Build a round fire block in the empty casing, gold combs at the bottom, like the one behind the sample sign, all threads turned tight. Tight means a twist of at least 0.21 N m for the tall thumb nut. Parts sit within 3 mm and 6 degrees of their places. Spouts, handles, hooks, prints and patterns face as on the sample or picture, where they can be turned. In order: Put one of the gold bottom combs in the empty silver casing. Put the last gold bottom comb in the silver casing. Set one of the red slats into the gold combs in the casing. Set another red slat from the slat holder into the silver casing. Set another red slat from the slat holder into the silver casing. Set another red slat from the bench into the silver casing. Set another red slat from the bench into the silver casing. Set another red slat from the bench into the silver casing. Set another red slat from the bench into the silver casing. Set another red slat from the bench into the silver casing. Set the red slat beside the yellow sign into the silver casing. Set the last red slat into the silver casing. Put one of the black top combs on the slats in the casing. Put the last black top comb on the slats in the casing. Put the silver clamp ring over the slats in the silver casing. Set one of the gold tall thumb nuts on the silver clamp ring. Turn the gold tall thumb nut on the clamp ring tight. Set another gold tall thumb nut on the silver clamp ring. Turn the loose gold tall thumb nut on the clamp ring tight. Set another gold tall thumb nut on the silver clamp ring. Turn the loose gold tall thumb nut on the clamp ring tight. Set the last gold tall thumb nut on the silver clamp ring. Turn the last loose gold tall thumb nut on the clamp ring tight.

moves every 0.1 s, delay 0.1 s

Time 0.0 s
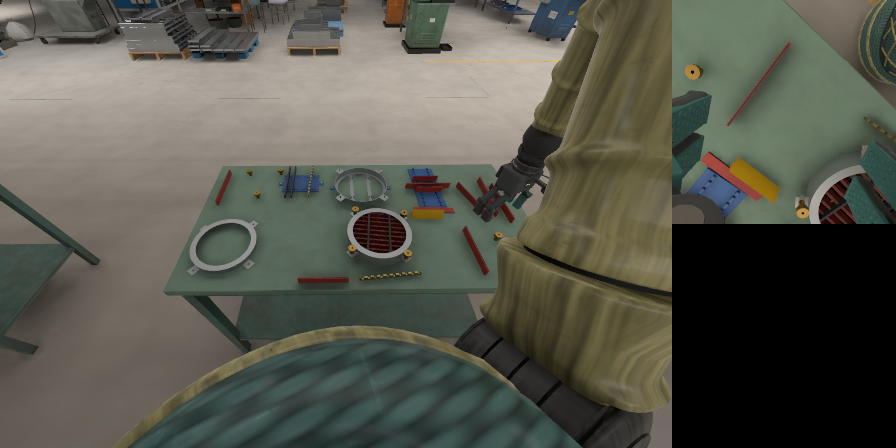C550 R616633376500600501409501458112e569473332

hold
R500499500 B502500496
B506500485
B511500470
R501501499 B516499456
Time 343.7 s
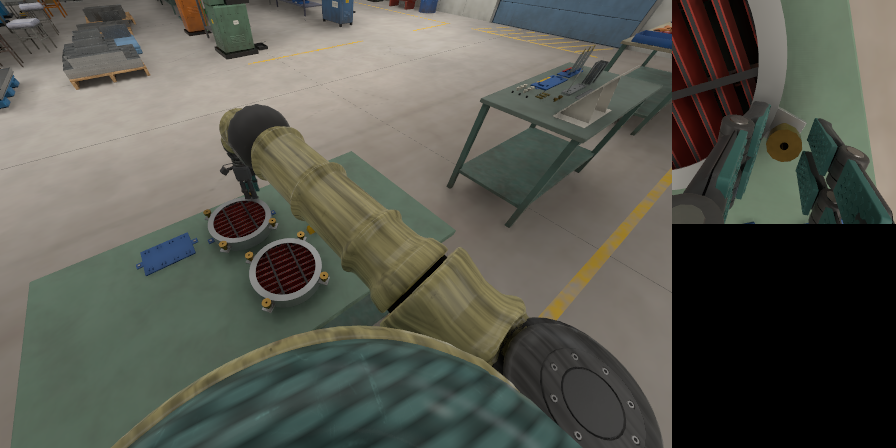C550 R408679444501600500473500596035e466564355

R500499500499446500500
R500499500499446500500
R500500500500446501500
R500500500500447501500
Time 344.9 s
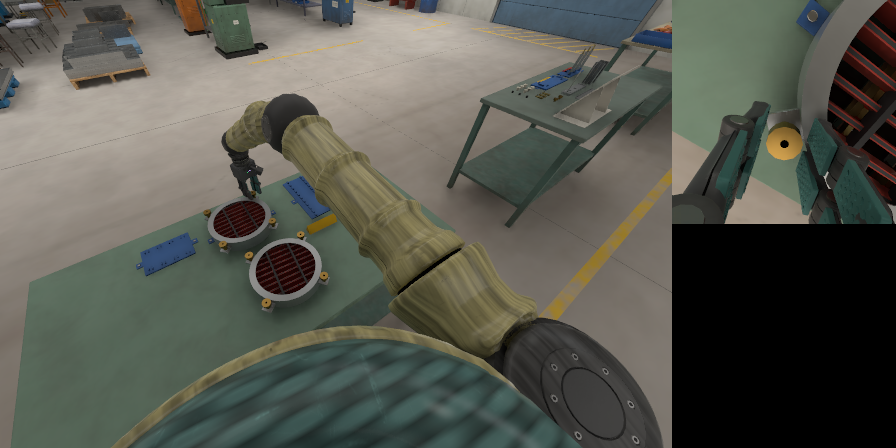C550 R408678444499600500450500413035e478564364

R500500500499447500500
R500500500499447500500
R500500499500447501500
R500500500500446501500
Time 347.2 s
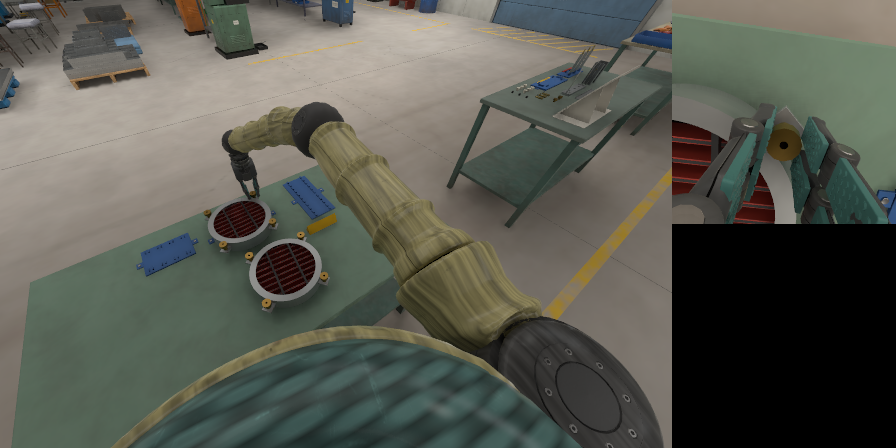C550 R408679444500600500589500546025e489571371

R500500500500529500500
R500500500500541500500
R500500500500550499500
R500500500500554499500
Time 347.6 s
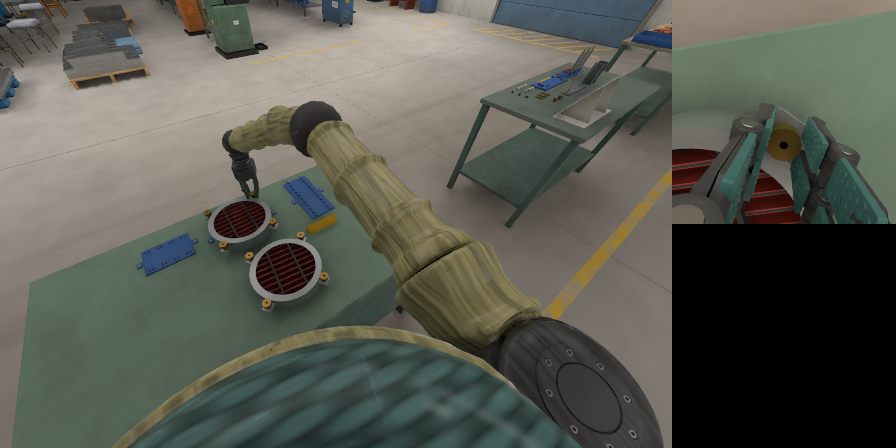C550 R408679444500600499600500509025e488570371

R500500500501554499500
R500500500501554499500
R500500500500555499500
R499500500500554499500
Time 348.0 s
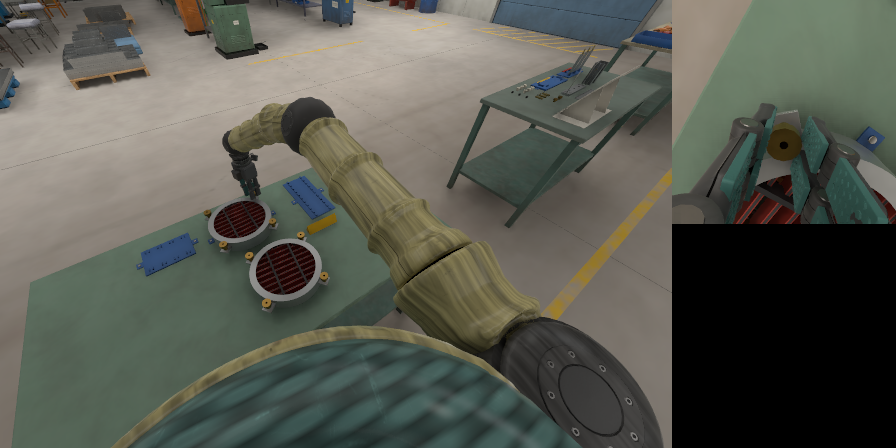C550 R408679444499600499566500425025e484567368

R499500500500553499500
R499500500500554499500
R500500500501554500500
R500500500501554500500
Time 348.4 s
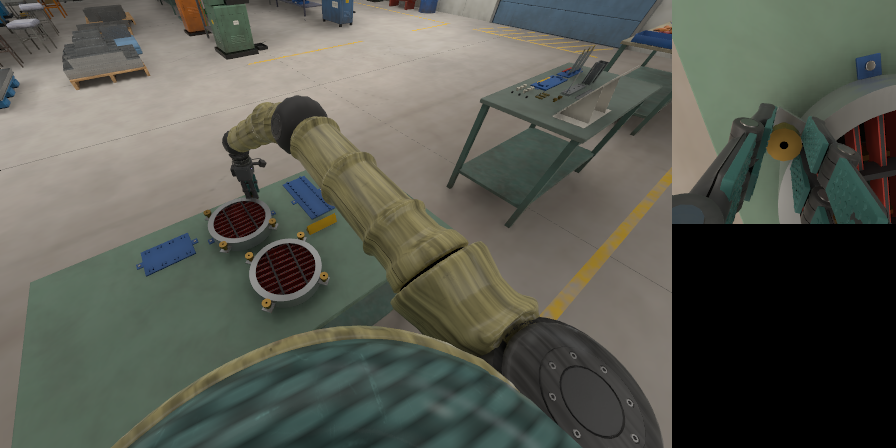C550 R408679444499600499490499400025e479565365

R500500500500554499500
R500500500500554499500
R499500500500554499500
R500500500501555499500e490499493
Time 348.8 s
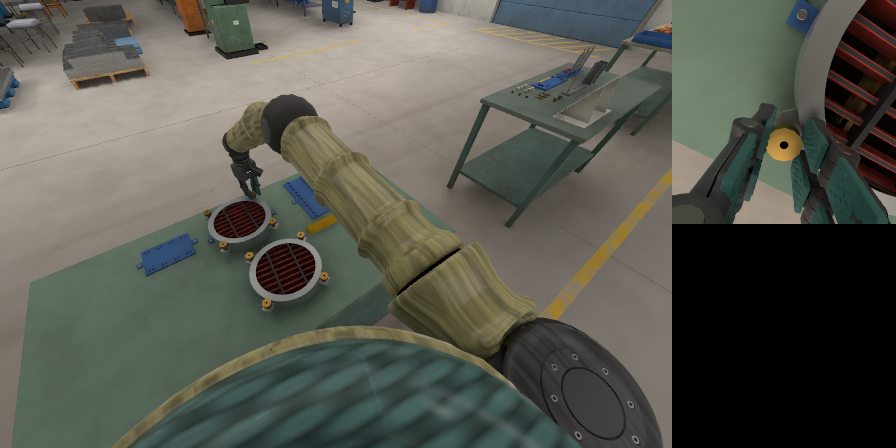C550 R408679444499600500427499431025e476564363

R500500500501554499500
R500500500500554499500
R500500500500553499500
R500500500501554499500
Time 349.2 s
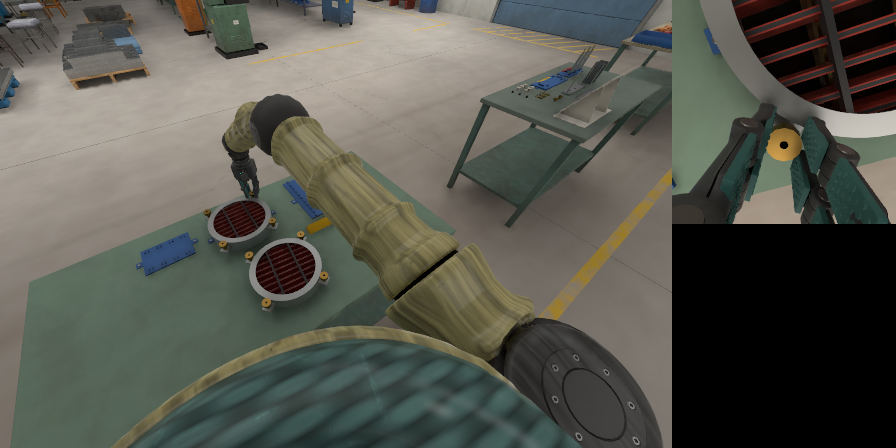C550 R408678444500600500402500517025e471563359

R500500500501555499500
R500500500500554499500
R500500500500554499500
R500500500500554499500
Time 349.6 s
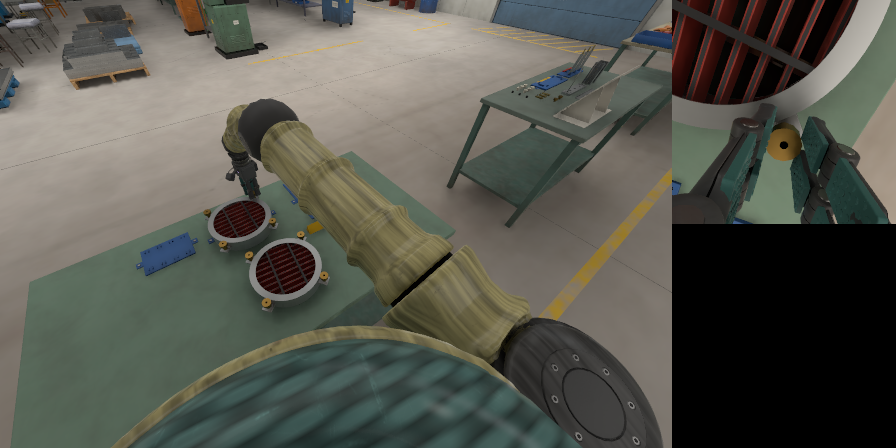C550 R408678444500600500438500578025e467564356

R500500500501554499500
R500500500501554499500
R500500500501553500500
R500500500501545500500
